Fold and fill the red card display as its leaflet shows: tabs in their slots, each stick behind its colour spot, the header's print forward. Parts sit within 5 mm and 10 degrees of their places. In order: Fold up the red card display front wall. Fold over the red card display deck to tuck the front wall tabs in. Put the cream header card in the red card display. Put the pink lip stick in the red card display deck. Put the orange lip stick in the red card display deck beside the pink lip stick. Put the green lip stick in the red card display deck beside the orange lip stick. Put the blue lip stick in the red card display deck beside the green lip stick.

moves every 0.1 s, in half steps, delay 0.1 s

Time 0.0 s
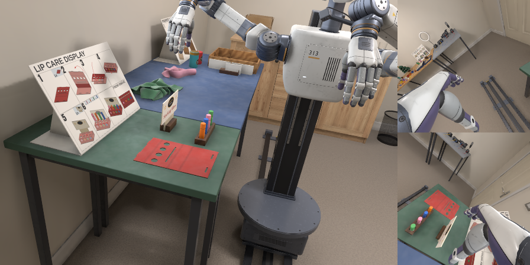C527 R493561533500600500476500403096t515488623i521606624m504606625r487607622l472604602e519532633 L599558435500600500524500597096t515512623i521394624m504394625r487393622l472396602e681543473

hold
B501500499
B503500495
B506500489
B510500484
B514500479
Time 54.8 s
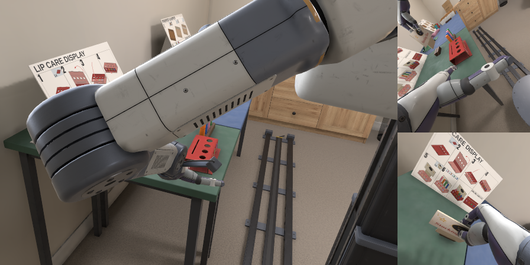C527 R490595509501600504407499536000t515540624i523552626m507553625r491540558l479540553e589528523 L499633410504600500491501400096t623479542i527356597m504347602r482355597l461377585e475542318

R544498401508498498500r499501499l500501498
R546498402508496498500e493520492
R544496401506496497500e487524491 Le497496501
R544496401509498496500r500502499e480534487
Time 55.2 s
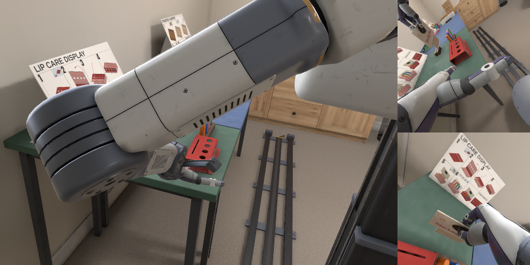C527 R499594489502599510406498534000t515540624i523552626m507553625r490541557l478541551e590531521 L499633410504600500491501400096t623479542i527356597m504347602r482355597l461377585e475542318

R544500403509498496500
R542502409508498498500
R535512428505498498500
R519526456
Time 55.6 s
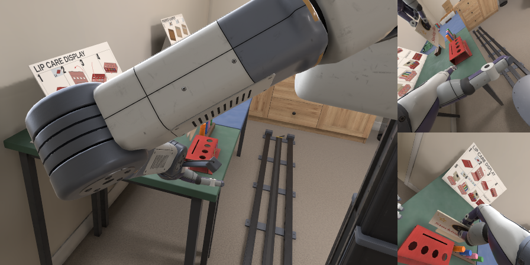C527 R507594470503599515406498533000t515540624i523552626m507553625r490543556l478541551e586539518 L499633410504600500491501400096t623479542i527356597m504347602r482355597l461377585e475542319

R509530480501500498500 L500500500
R503518495501500498500
hold
hold
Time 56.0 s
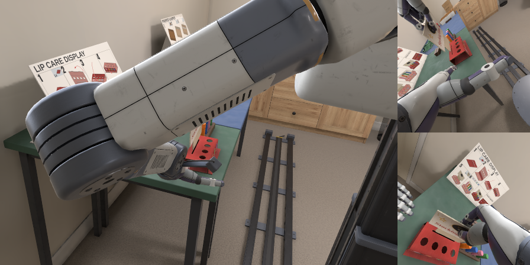C527 R509598466504599517406498533000t515540624i523552626m507553625r490543556l478541551e584544514 L499633410504600500491501400096t623479542i527356597m504347602r482355597l461377585e475542319

hold
R500506500499496502500
R502510501500492504500
R502508501501492503500
hold
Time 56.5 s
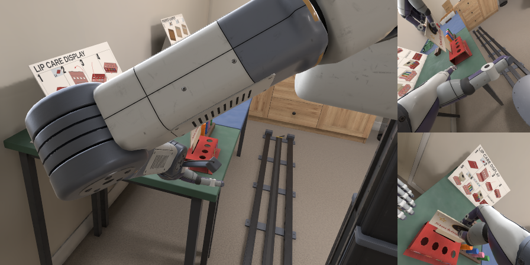C527 R509600466502599517405497530000t515540624i523552626m507553625r490543556l478541551e586544515 L499633410504600500491501400096t623479542i527356597m504347602r482355597l461377585e475542319

R500500500
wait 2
R498500499
R497502501499500502500
hold
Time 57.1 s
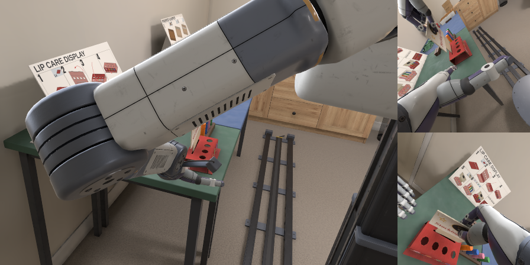C527 R509600466502599517404497529000t515540624i523552626m507553625r490543556l478541551e586544515 L499633410504600500491501400096t623479542i527356597m504347602r482355597l461377585e475542319

hold
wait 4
R501500498498502499500
hold
hold
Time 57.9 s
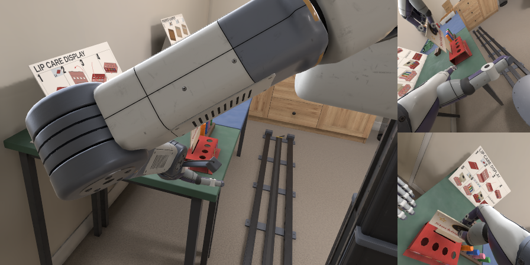C527 R509600466501599516404496529000t515540624i523552626m507553625r490543556l478541551e586544515 L499633410504600500491501400096t623479542i527356597m504347602r482355597l461377585e475542319

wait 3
R500502500
R500506500503498499500
R499510502
R499512502500498500500
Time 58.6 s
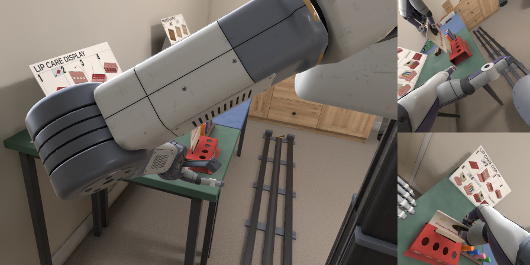C527 R509601466502599517404497529000t515540624i523552626m507553625r490543556l478541551e586544515 L499633410504600500491501400096t623479542i527356597m504347602r482355597l461377585e475542319

R501512503497500501500
R502512505495500502500
R502512508492500502500
R502510508490500501500
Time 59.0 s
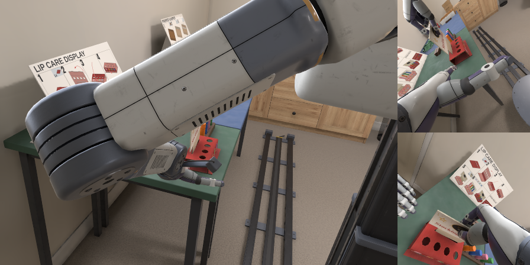C527 R509603467501599514404497529000t515540624i523552626m507553625r490543556l478541551e587544515 L499633410504600500491501400096t623479542i527356597m504347602r482355597l461377585e475542319

R502510508490500501500
R502506505493500501500
hold
R500500500499500502500
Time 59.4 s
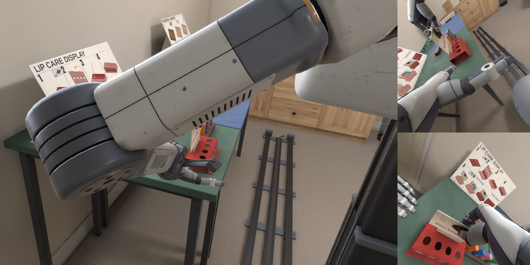C527 R509605468500600509404498529000t515540624i523552626m507553625r490543556l478541551e590541516 L499633410504600500491501400096t623479542i527356597m504347602r482355597l461377585e475542319

hold
hold
R501510507493500501500
R501520512486502501500
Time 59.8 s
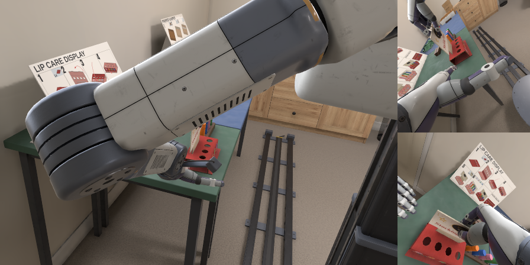C527 R509605468499600508404497529000t515540624i523552626m507553625r490543556l478541551e591541516 L499633410504600500491501400096t623479542i527356597m504347602r482355597l461377585e475542319

R501526514486502501500
R500526509488500501500
R500522504
R499516502
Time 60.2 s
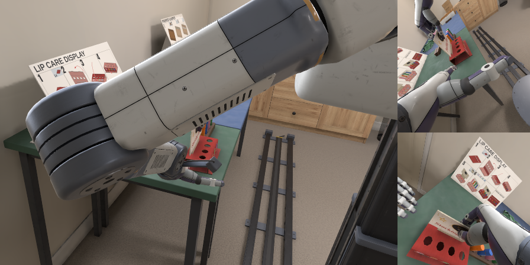C527 R509610470499600499404499529000t515540624i523552626m507553625r490543556l478541551e594539517 L499633410504600500491501400096t623479542i527356597m504347602r482355597l461377585e475542319

R500508500
R500504500
hold
hold
hold
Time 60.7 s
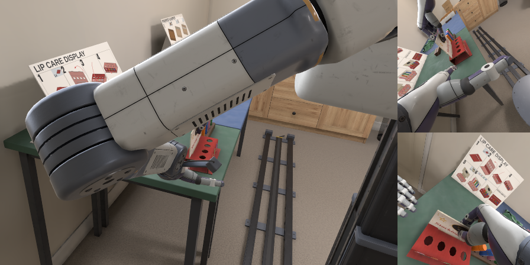C527 R509612470499600499404499529000t515540624i523552626m507553625r490543556l478541551e594540517 L499633410504600500491501400096t623479542i527356597m504347602r482355597l461377585e475542319

R500500500500498500500t502511496i499494498m499496498 L527498492
R500500500500496500500t501500500i500499500m500499500 L556496485
R500500500500498500500t500498500i500502500m500502500 L584494475
R501492498500502500500t500496500i500506501m500504500 L595490472
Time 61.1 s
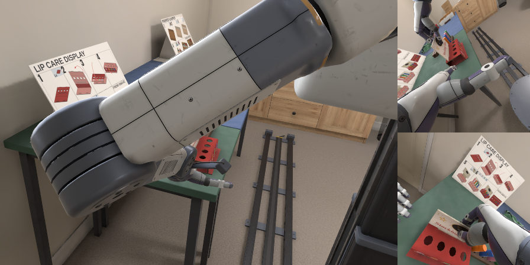C527 R509612470499600499404499528000t516538625i524553626m506554625r490543556l478541551e594540517 L506632409504600500491501400096t623479542i527356597m504347602r482355597l461377585e477544316

R501466498500504500500t500490500i500513500m500511500r500499502l500499501e495484509 L604490472e550542463
R503436504500504500500t500481500i500520499m500518500r500497503l500498505 L604490472e551540469
R507424529498510504500t500485500m500515500r500499505 L601492473e551538473
R515430556494518506500i500509499m500509500r500499503 L593492475e550536475
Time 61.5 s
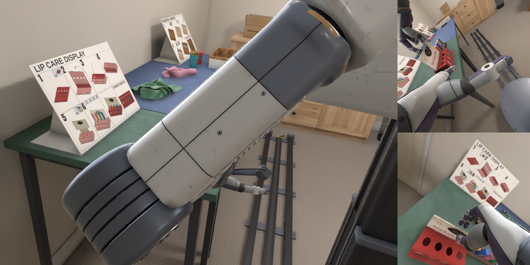C527 R510604471498600499405499531030t515525625i524569626m506569625r490541558l478540554e594537518 L526630403504600500491501400096t623479542i527356597m504347602r482355597l461377585e487553309

R523458583491526509500r500500502l501500502 L575492479e540528481
R529484602489532512500r500500502 L556494485e530520487
R532502613488536514500r500500502l500500502 L529498493e516510495
R531506615487536516500r500500502l500500502 L511500497e505504498
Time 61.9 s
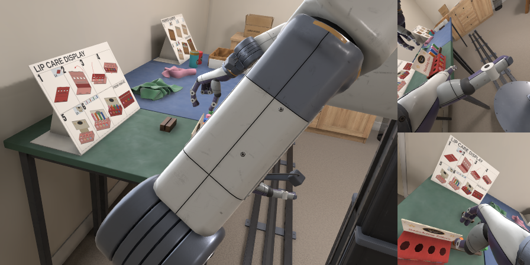C527 R514596488490599494413495548040t515520624i524574625m506574625r490541562l479539557e604522523 L540629399504600500491501400096t623479542i527356597m504347602r482355597l461377585e496559304

R530508612488536514500r500500502 L500500500
R530516608488536514500r500500502l501500502
R526542587492530511500r500500502
R519570565493522508500
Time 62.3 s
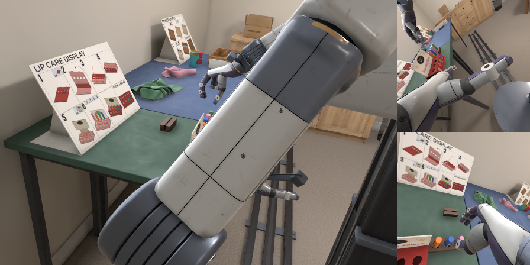C527 R520599509479597489428492569040t515519624i524574625m506574625r490541564l479539559e613509523 L541629398504600500491501400096t623479542i527356597m504347602r482355597l461377585e496559304

R510576535r500499501
R504562514499504502500
R500536500
hold
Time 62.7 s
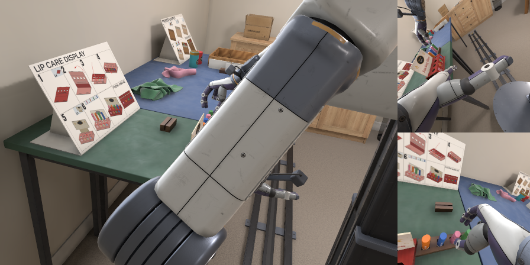C527 R522612516475596488433492574040t515519624i524574625m506574625r490540566l479539560e612515523 L541629399504600500491501400096t623479542i527356597m504347602r482355597l461377585e496559304

hold
hold
hold
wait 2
R499498502
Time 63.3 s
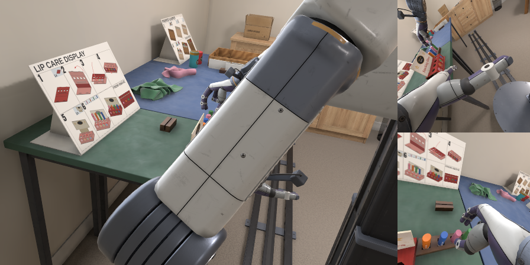C527 R522613515475596489433491574040t515519624i524574625m506574625r490540566l479539560e612516522 L541629398504600500491501400096t623479542i527356597m504347602r482355597l461377585e496559304

hold
hold
hold
R500512500t500505500i500496500m500495500
R501522498
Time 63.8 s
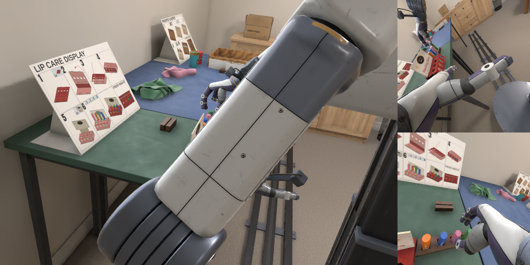C527 R522612516475596489433491574040t515520624i524574625m506574625r490540566l479539560e612516522 L541629398504600500491501400096t623479542i527356597m504347602r482355597l461377585e496559304

R499532497t500505500i500496500m500495500
R498534499t500504500i500496500m500495500
R500528500t500504500i500496500m500495500
R502516501t500504500i500496500m500495500
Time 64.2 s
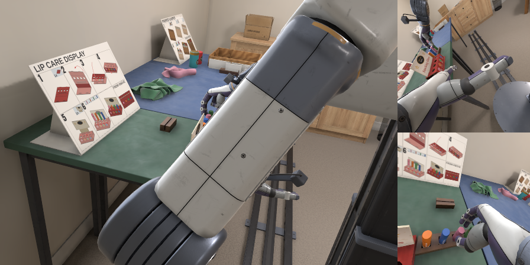C527 R522619516475596489433491574027t515526624i524569625m506567625r490540566l479539560e610520522 L541629398504600500491501400096t623479542i527356597m504347602r482355597l461377585e496559304

R500508500t500504500i500496500m500495500
R500504500t499504500i500496500m500495500
Rt499504500i500496500m500495500
R500502500t500505500i500496500m500495500
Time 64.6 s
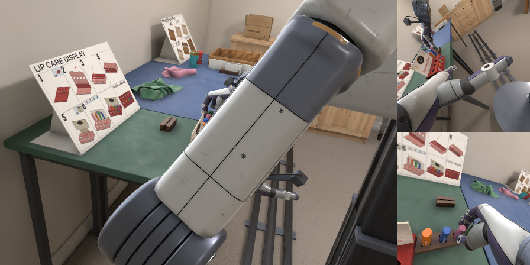C527 R522620516475596489433491574017t515531625i524564625m506561625r490540566l479539560e610522521 L541629398504600500491501400096t623479542i527356597m504347602r482355597l461377585e496559304

Rt500505500i500496500m500495500
Rt500502500i499500500m500499500
Rt501511496i499496498m499496497r500500499l500500499
R500502500t502520492i498492497m499492495r500500497l500500497
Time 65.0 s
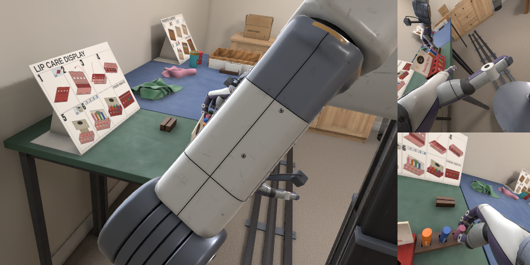C527 R522620515475596489433491574013t515532625i523562626m506558626r490540566l479539560e610522521 L541629398504600500491501400096t623479542i527356597m504347602r482355597l461377585e496559304

Rt503526490i498488496m499488494
Rt502524491r500500497l501500497
Ri498487496r500500497
R501502498t501516495i499490497m500491496r500500497l501501498
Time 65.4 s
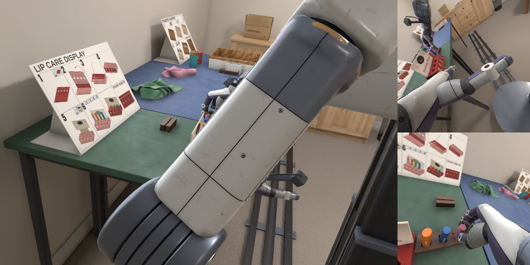C527 R522621516475596489433491574010t515535624i523562625m506558625r490540562l479539556e610522521 L541629398504600500491501400096t623479542i527356597m504347602r482355597l461377585e496559304

Rt501515495i499491497r500500497l500500498
Rr500500497l500500498
Rt502519493i499490496m500490495r500501497l500500498
Rt501518494i499491497l500501498
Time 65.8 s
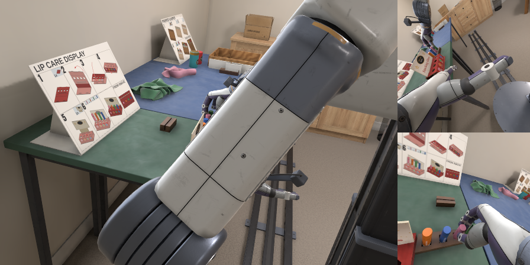C527 R522621515475596489433491574011t515534624i524561625m506558625r491540559l479540553e610522521 L541629398504600500491501400096t623479542i527356597m504347602r482355597l461377585e496559304

Rt502520492i498490496m499489495
R500484500t501518493i498492497m499490495r499501499l500501499
R500456500t502520492i498490497m499489495l500501499
R500424496t502516494i498492497m500491496r499501499
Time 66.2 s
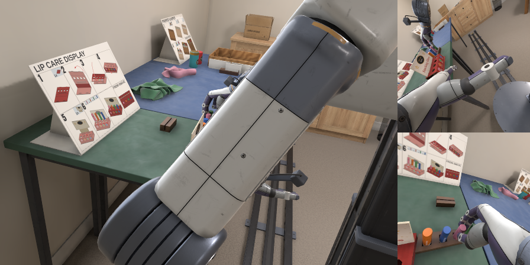C527 R522619515475596489433491574011t514534624i524561625m506558625r490541557l479541552e610522521 L541629398504600500491501400096t623479542i527356597m504347602r482355597l461377585e496559304

R503402486500502500500r500502499l500501499
R509408462501508498500i498491497
R516436429501516498500t501518494i499490497m500491496
R518472403501522498500t501521492i498488496m499490495
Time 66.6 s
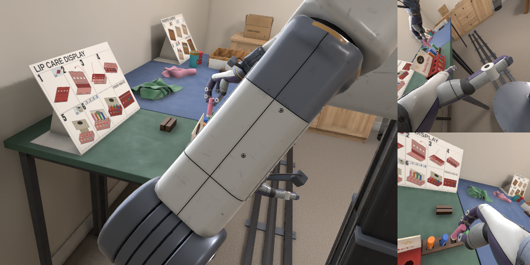C527 R523601510475596490436491576010t515534624i523562625m506558625r490543556l478542551e613510523 L541629398504600500491501400096t623479542i527356597m504347602r482355597l461377585e496559304

R516498390503522499500t502523491i498487496m499488494e473574492
R506512385504520497500e460606485
R490516385503514499500e452626472
R478518386501510498500e448634458
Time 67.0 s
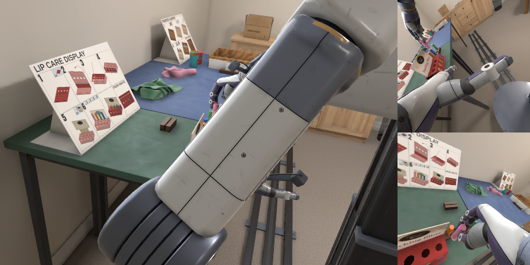C527 R525600489475597496448490585010t515535624i524561625m505557625r490543556l478542551e609522522 L541629398504600500491501400096t623479542i527356597m504347602r482355597l461377585e496559304

R473520385501508498500e442632443
R472518389501508498500e437624432
R472520389500508500500e436614424
R476526405500506500500
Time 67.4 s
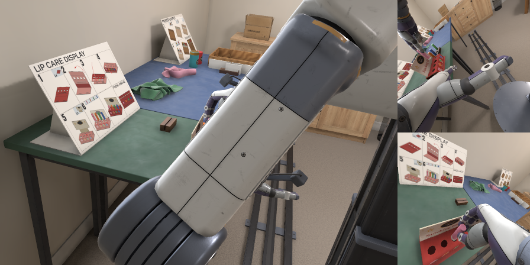C527 R520604467476597498453490588009t515535624i524561625m505557625r490543556l478542551e598548511 L541629398504600500491501400096t623479542i527356597m504347602r482355597l461377585e496559304

R483534431
R491532461
R497520485500502500500
hold
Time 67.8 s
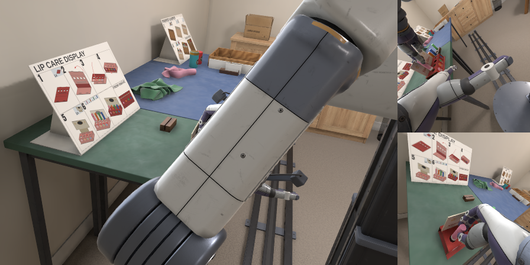C527 R517610454476597498455490588009t515535624i524561625m505557625r490543556l478542551e590562499 L541629398504600500491501400096t623479542i527356597m504347602r482355597l461377585e496559304

R500500500500500500500
hold
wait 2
R501504498504500502500
R501510498506500501500
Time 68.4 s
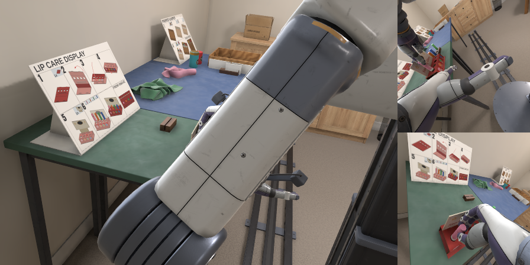C527 R517610454476597499455490589009t515535624i524561625m505557625r490543556l478542551e590563499 L541629398504600500491501400096t623479542i527356597m504347602r482355597l461377585e496559304

R502516496
R501516498
R500512500
hold
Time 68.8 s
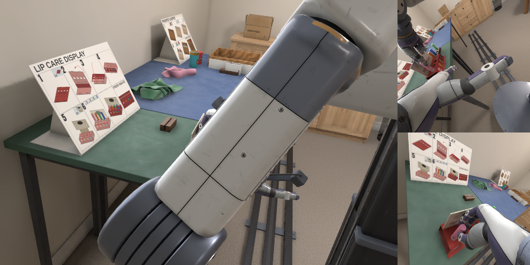C527 R517613454475597501455487588009t515535624i524561625m505557625r490543556l478542551e590564497 L541629398504600500491501400096t623479542i527356597m504347602r482355597l461377585e496559304

hold
Ri497487495
hold
R500510500
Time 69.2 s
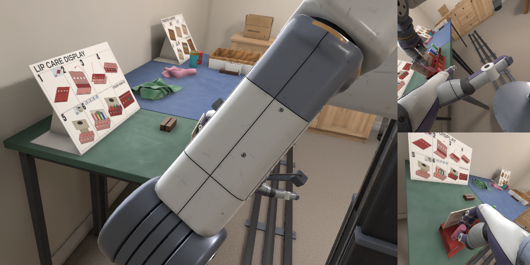C527 R517613454475597501455487588009t515535624i524561625m505557625r490543556l478542551e590564497 L541629398504600500491501400096t623479542i527356597m504347602r482355597l461377585e496559304

R500528500
R500538500e498506495
R500538500502500501500e496504495
R497526501
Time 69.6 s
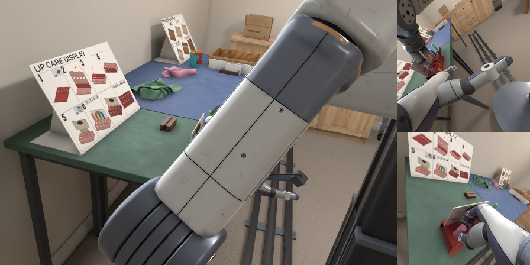C527 R517619454475597502455487588009t515535624i523561625m505557625r490543556l478542551e590564496 L541629398504600500491501400096t623479542i527356597m504347602r482355597l461377585e496559304

R498514499
hold
hold
hold
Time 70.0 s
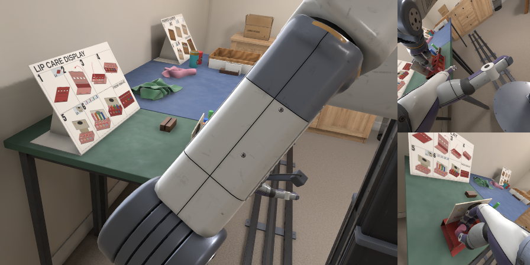C527 R517621454475597502455486588009t515535624i523561625m505557625r490543556l478542551e590565496 L541629398504600500491501400096t623479542i527356597m504347602r482355597l461377585e496559304

R500500500498498499500t502517494i498490496m500492496
R500500500500496500500t500506498i499496499m500497499
R500498500500498500500t500499500i500501500m500501500
R500492500500502500500t500497500i500503500m500503500
R501466503500504500500t500496500i500505500m500505500
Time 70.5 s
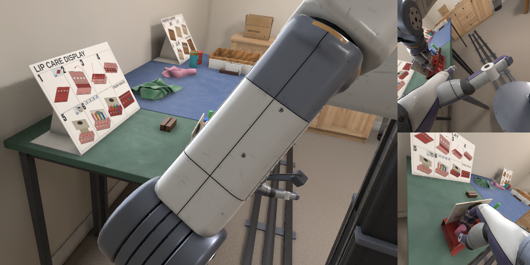C527 R517621454475597502454487588012t514533624i523562625m505557625r490543556l478542551e590565496 L541629398504600500491501400096t623479542i527356597m504347602r482355597l461377585e496559304

R501442510500502500500t500486500i500515500m500518500r500498504l500498504
R509442541500498500500i500511500m500515500r500499504l500499503
R519460578498494499500t500492500i500506500m501510500r500498507l501498506e537428570
R527478606497492501500m501502500l500500503e552402585
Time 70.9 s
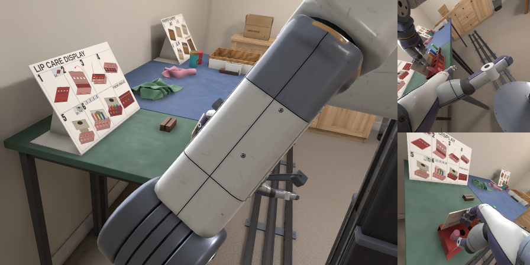C527 R517612457475597502455487588037t514522624i524575625m505572625r490541559l478541553e591562500 L541629398504600500491501400096t623479542i527356597m504347602r482355597l461377585e496559304

R527490615497492501500i500499500r500500503l500500503e557390579
R525496614497490501500t501500500r500500502l500500502e558386565
R517498612497488501500r500500502e550386554
R494502599495480502500
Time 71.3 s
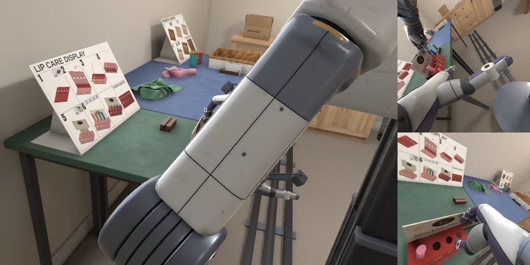C527 R523609478475597499449488585040t515519624i524575625m506574625r490541564l478540557e602541515 L541629399504600500491501400096t623479542i527356597m504347602r482355597l461377585e496559304

R470504581493472501500r500500502l501500501
R461512554493474501500r500500501
R467518532495482502500l500499501
R482514513497490501500l500499501
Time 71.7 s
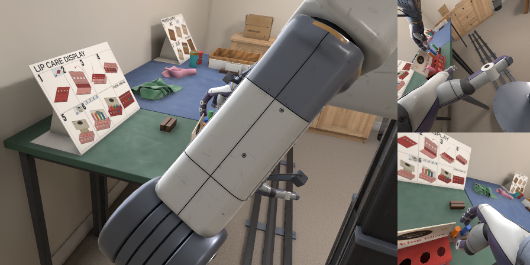C527 R519611495475596491436491577040t515519624i524574625m506574625r490540566l479540559e607526521 L541629398504600500491501400096t623479542i527356597m504347602r482355597l461377585e496559304

hold
hold
hold
R500502500
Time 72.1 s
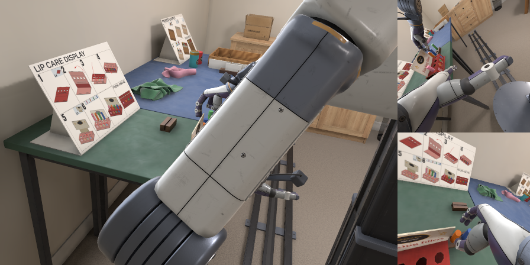C527 R517612496475596488433492574040t515519624i524574625m506574625r490540566l479539560e606526521 L541629398504600500491501400096t623479542i527356597m504347602r482355597l461377585e496559304

R498508499t500504500i500495500m500495500
R496518498
R496528498t500504500i500495500m500495500
R498534499t500504500i500495500m500495500
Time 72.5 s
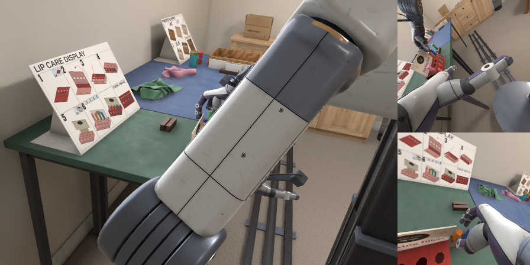C527 R516615496475596489433492574033t515523624i524570625m506570625r490540566l479539560e606527521 L541629398504600500491501400096t623479542i527356597m504347602r482355597l461377585e496559304

R501532498i500495500m500495500
R501522498t500503500i500495500m500495500
R500512500t500504500i500495500m500495500
R500506500i500495500m500495500
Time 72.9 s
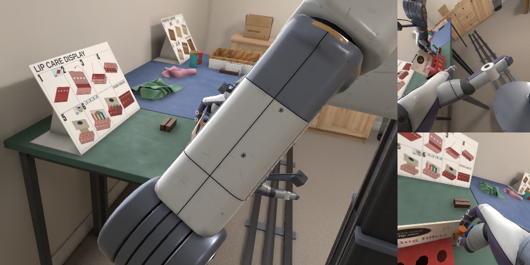C527 R516620496475596488433492574023t515526624i524564625m506564625r490540566l479539560e605531519 L541629398504600500491501400096t623479542i527356597m504347602r482355597l461377585e496559304

R500504500t500504500i500495500m500495500
Rt499504500i500495500m500495500
R500502500t499504500i500495500m500495500
Rt500504499i500498499m500498499
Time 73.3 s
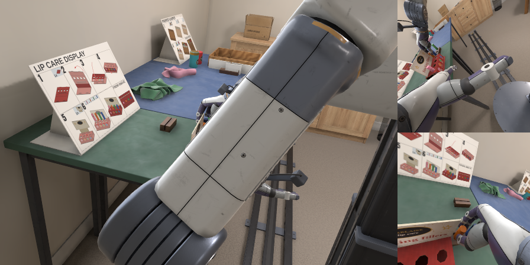C527 R516621496475596489433492574014t515530625i524559626m506559626r490540566l479539560e605532519 L541629398504600500491501400096t623479542i527356597m504347602r482355597l461377585e496559304

Rt501514496i499494497m499495497r500500498l500501498
Rt502523492i498490496m499491495r500500497l501500497
Rt503525490i497488495m499489494r500500497l501500497
R499496502t503524491i497487495m500488495r500500497l501501497
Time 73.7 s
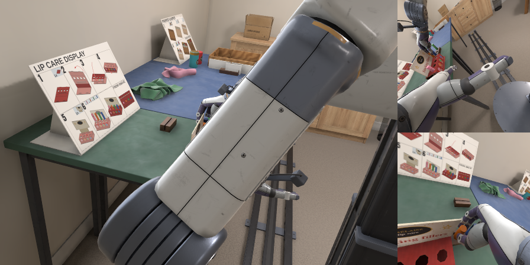C527 R516621496475596488433492574011t515532624i524558625m506558625r490540564l479539557e605532519 L541629398504600500491501400096t623479542i527356597m504347602r482355597l461377585e496559304

R500474500i497486495r500500497l501500498
R501446498r500500497l500500498
R512426491502506501500m499488494r500500497l500500498
R524424481503514499500
